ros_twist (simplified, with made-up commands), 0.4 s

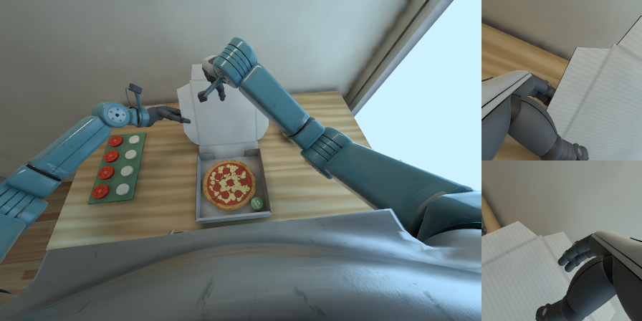R 583 21 1053, 29 0 -96, 88 38 27, 67, tips 15 6 124, 21 88 125, 4 88 125. L 555 144 954, -3 -90 -43, -82 -22 52, 69, tips 15 -5 124, 21 -89 126, 4 -89 125. Base. Camera 110 -7 1415, 47 -5 -88, -11 -99 0

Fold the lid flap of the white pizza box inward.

right_twist: {linear: {x: 0.142, y: -0.062, z: 0.088}, angular: {x: 0.20, y: 0.04, z: -0.68}}
right_gripper: {position: 0.068}
right_thumb: {thumb_x: 0.000, thumb_y: 0.000, thumb_z: 0.000}
right_index: {index_x: 0.000, index_y: 0.000, index_z: 0.000}
right_middle: {middle_x: 0.000, middle_y: 0.000, middle_z: 0.000}
left_twist: {linear: {x: 0.000, y: 0.000, z: 0.000}, angular: {x: 0.00, y: 0.00, z: 0.00}}
left_gripper: {position: 0.069}
left_thumb: {thumb_x: 0.000, thumb_y: 0.000, thumb_z: 0.000}
left_index: {index_x: 0.000, index_y: 0.000, index_z: 0.000}
left_middle: {middle_x: 0.000, middle_y: 0.000, middle_z: 0.000}
cmd_vel: {linear: {x: 0.000, y: 0.000}, angular: {z: 0.000}}
